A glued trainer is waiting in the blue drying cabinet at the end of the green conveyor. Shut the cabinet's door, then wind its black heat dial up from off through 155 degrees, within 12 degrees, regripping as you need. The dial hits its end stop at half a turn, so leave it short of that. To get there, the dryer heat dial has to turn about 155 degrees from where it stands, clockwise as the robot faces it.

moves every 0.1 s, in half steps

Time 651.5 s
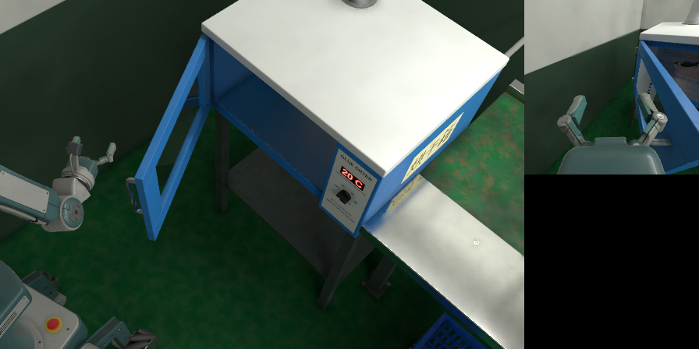C558 R422769438518510598598499482070

R499498497
B505500500
R500496500 B518499500
B534498500
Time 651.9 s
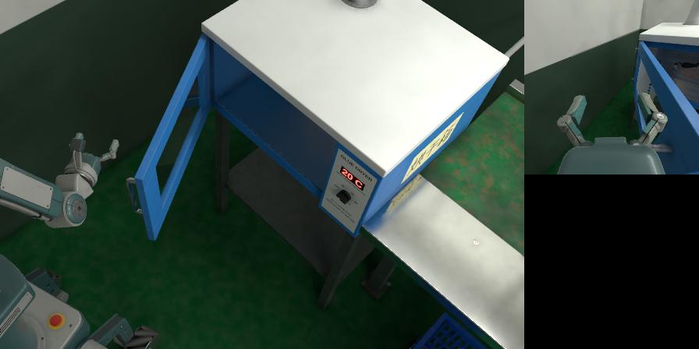C558 R424769442518510598598499482070

B546497500
B551497500
R501498498 B548497500
B538498500
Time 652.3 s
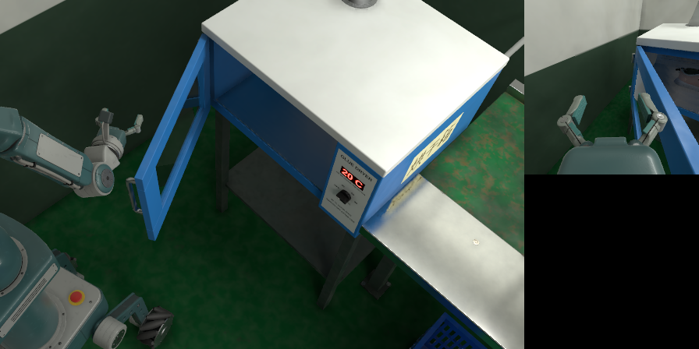C558 R436769460518511598598499482070

B522499500
hold
hold
hold
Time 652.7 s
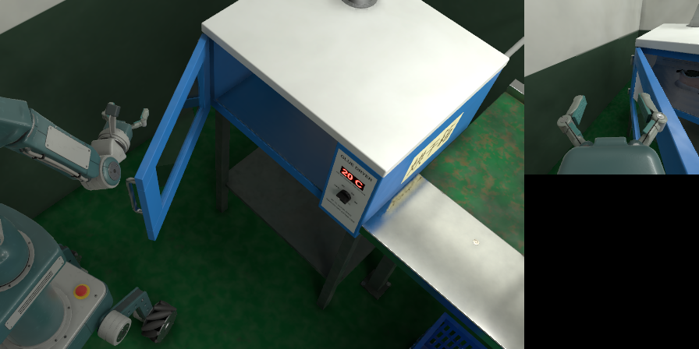C558 R438769463517510598598499482070

hold
hold
R504486506498500495460
R508470517496498489460
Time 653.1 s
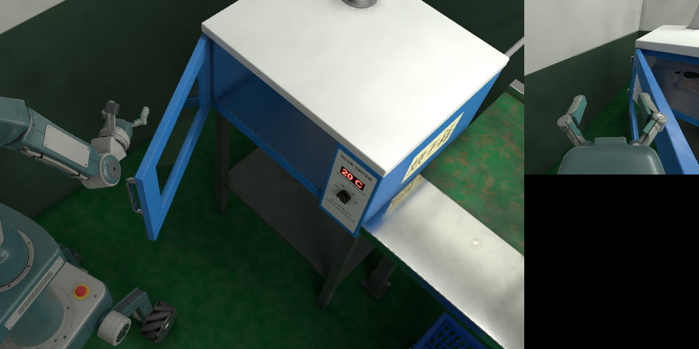C558 R438768464518511598598498482070

R514452528493498482460
R519438537489500476460
R519428541483504473460
R518426543481506474473
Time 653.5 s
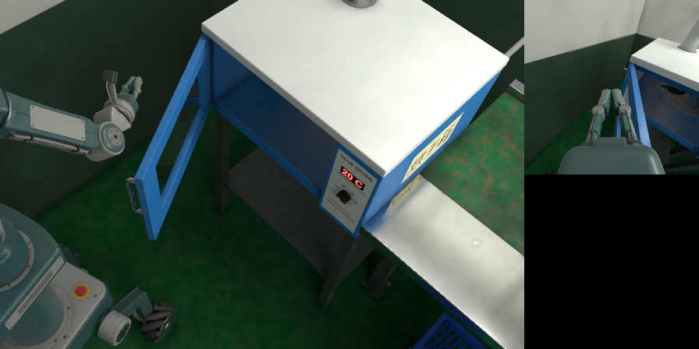C558 R442754473521517596596477483000

R512436538478510475500
R508450527475514478500
R501468513474518484500
R494484504474520489500
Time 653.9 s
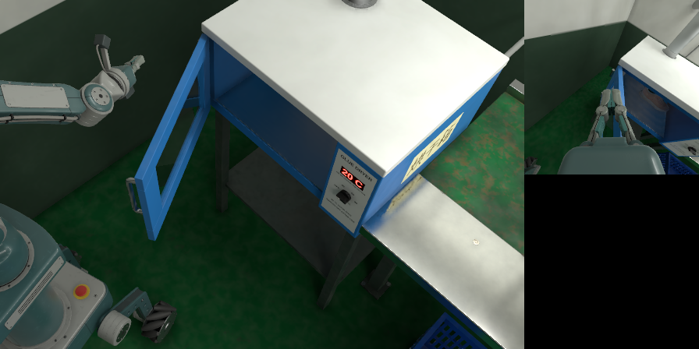C558 R443745478535531588589460479000

R490500493474522491500
R487510484471522492500
R487522475470522494500
R489532471471522496500
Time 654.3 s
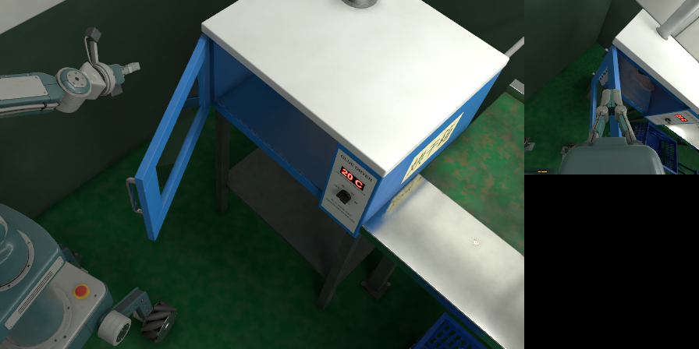C558 R441749475551546573583450474000

R490536467473522497500
R492540464471520496500
R493542462471520496500
R495544461470520498500
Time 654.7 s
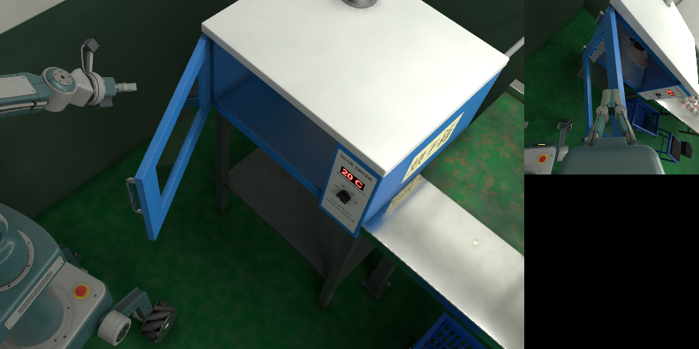C558 R439756468561556556577443473000

R498546460469520497500
R502546460469520495500
R506542461469520495500
R508540462469520495500
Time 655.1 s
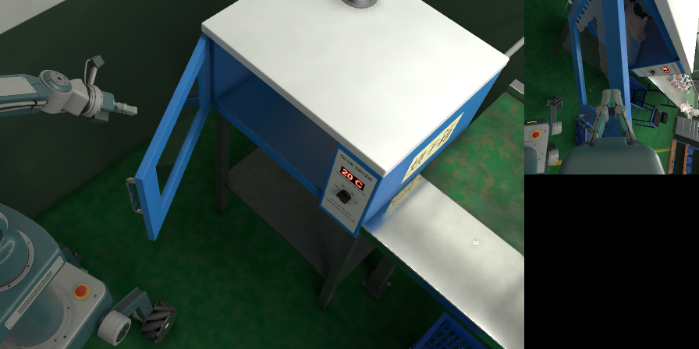C558 R440768458571565528571433477000

R512538462471520496500
R516536463471520496500
R518534464470518494500
R519530467470518494500
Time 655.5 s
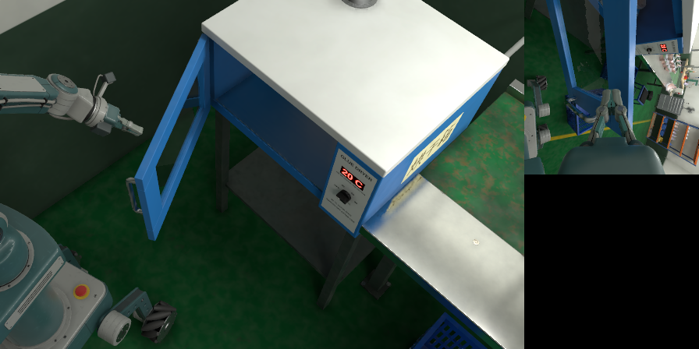C558 R443776451576565503565426483000

R522528470472518494500
R525522474478516495500
R528514475486512496500
R532506477492506499500
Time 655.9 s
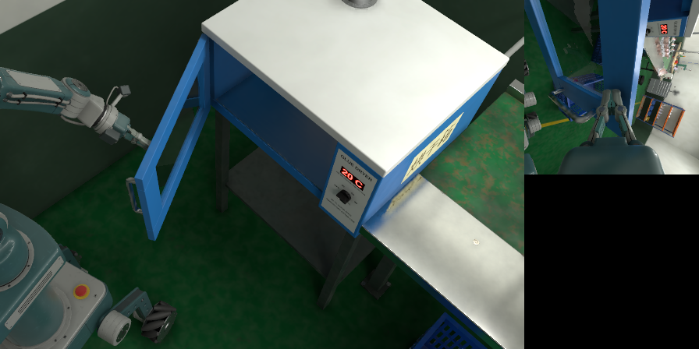C558 R448781446577562486561422487000

R540502478497502501500
R552498477503498503500
R563498475507494505500
R571498476507494505500
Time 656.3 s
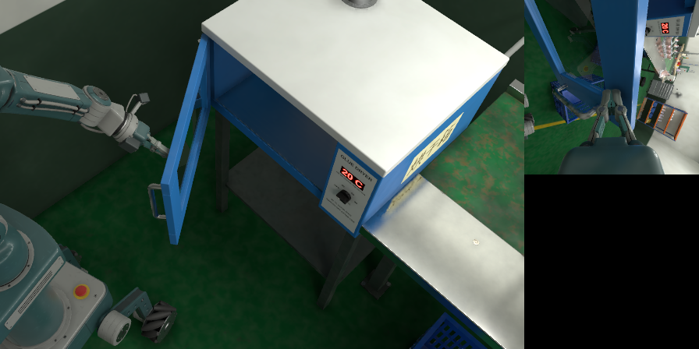C558 R462781440575565488563424487000

R577496479506492502500
R580496480506490502500
R582498483506488502500
R582498488506486501500
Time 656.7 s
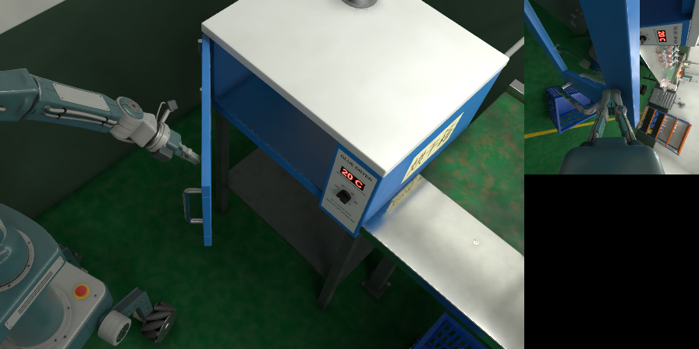C558 R480781437575566497566425489000

R582496492504482500500
R584496497504480500500
R582496501505480498500
R583496505503480497500
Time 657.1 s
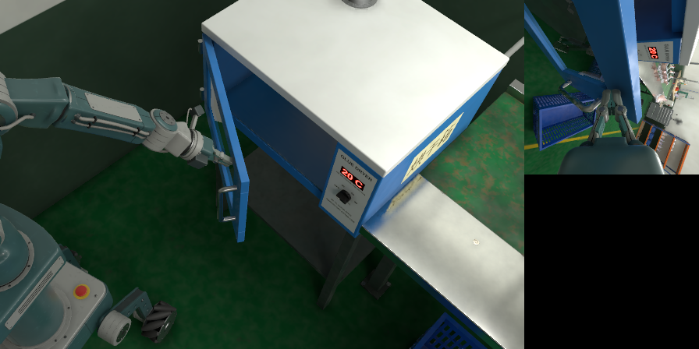C558 R498781437575566509567425497000

R583496510502478496500
R581496514502476494500
R580496517502474494500
R578494521502472494500
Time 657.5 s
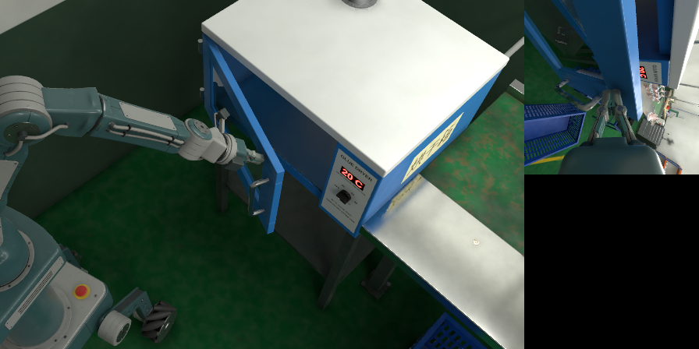C558 R514782439574564522564424506000

R575492524501474492500
R570492524501476492500
R561494526501476492500
R556494527500476491500
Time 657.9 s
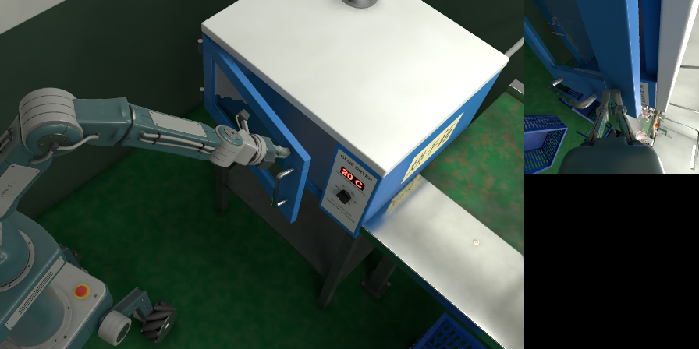C558 R530782444571560536558421517000

R550492526500478491500
R544494524500482491500
R537494520499484493500
R531494520501486494500
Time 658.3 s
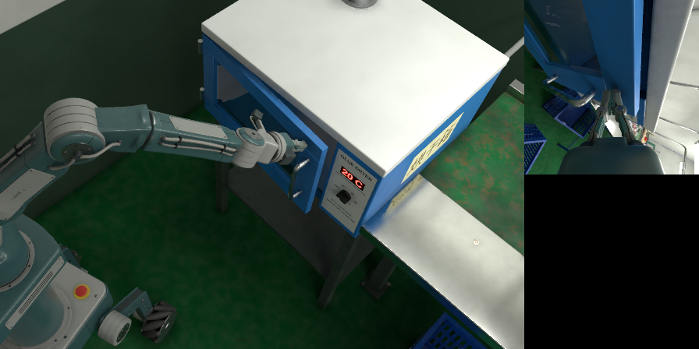C558 R541782450568556546550417527000

R526494516501488494500
R520496513501490494500
R517496512500490496500
R515494511500492496500
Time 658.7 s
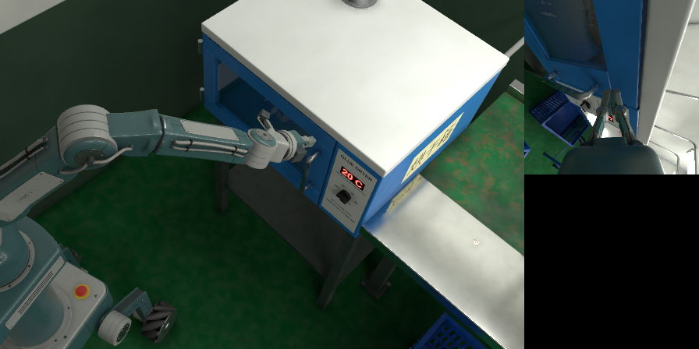C558 R546782453567554552544416531000

R511496509500494496500
R509494508500494496500
hold
R500496500
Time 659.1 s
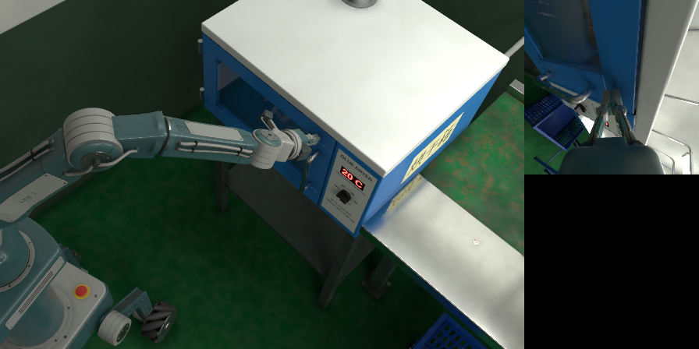C558 R548782455566553554541415533000

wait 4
R496494500
R494492499
R494492498
hold
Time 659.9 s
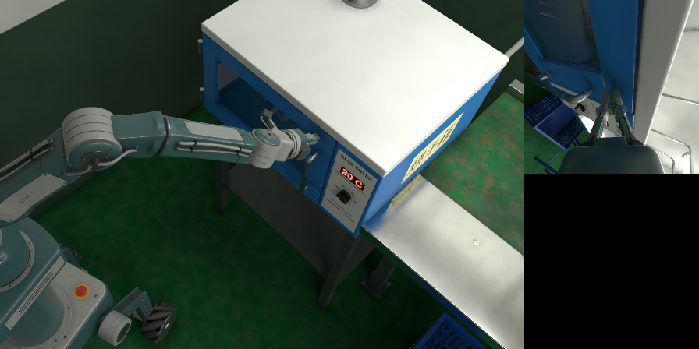C558 R548781454566553554541415532000

hold
hold
R484500482504496502500
R473506462507492503500
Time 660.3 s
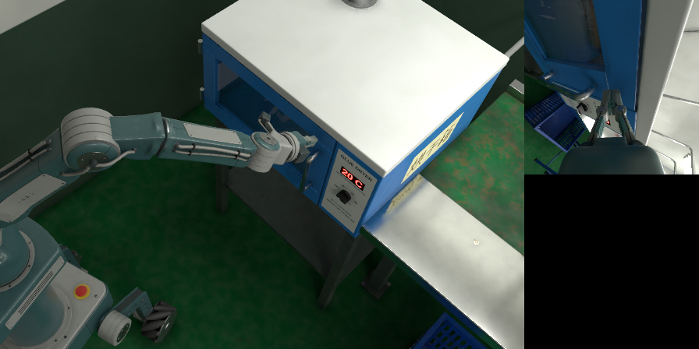C558 R546782452564552556542415532000

R477520442514490504500
R487536433517490501540
R502552429519492495500
R515558435521496492500
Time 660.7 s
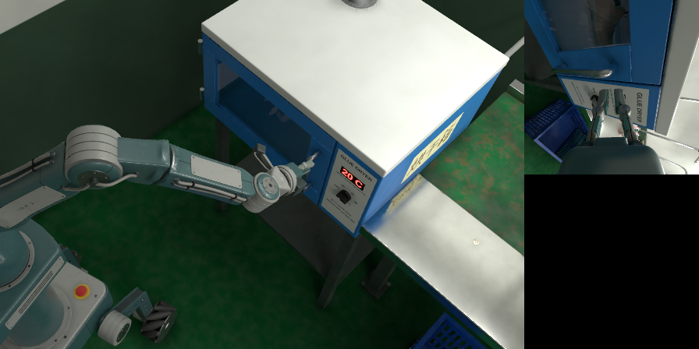C558 R545791438561544566539411523015

R528566440520498485500
R534564447520500480500
R536562457519502476500
R536556468516502472500
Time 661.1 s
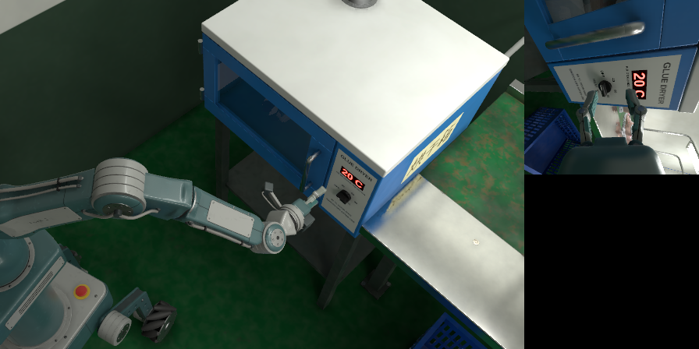C558 R553806427566523571524403509040

R532546481512504472500
R527534488509504474500
R518522495508504477500
R512516498506504481500
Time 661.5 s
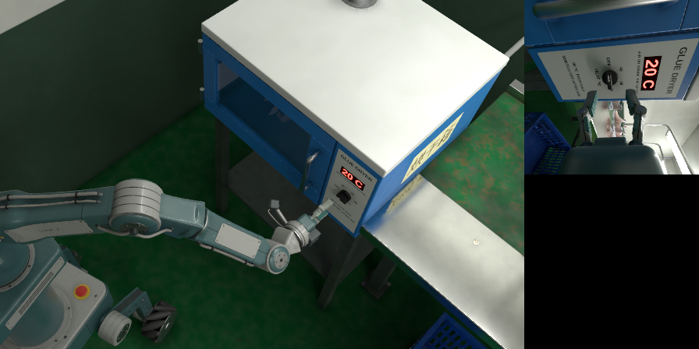C558 R559814425571506570506400502040

R508508501505502485500
R506504502502502490500
hold
R497496501501500498500
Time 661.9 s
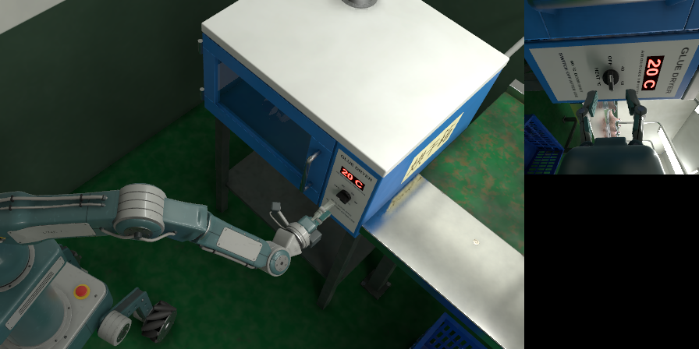C558 R560815425572500570500400501040

hold
hold
R511498509
R524498519
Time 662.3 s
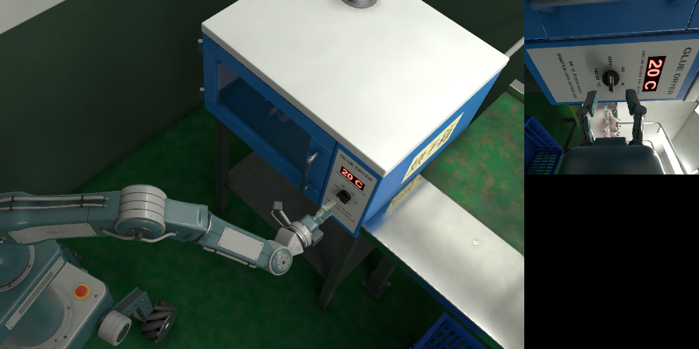C558 R562816427571500570500400500040

R528498525502498501500
R528496525
R523496523
R516496518
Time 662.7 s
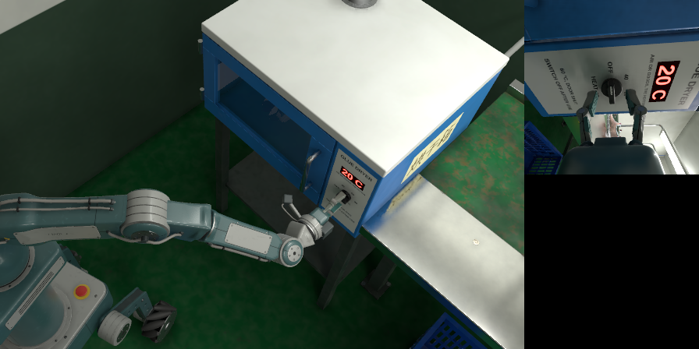C558 R568816432571500571500400500040

R509496510
hold
hold
R496494498500500500460
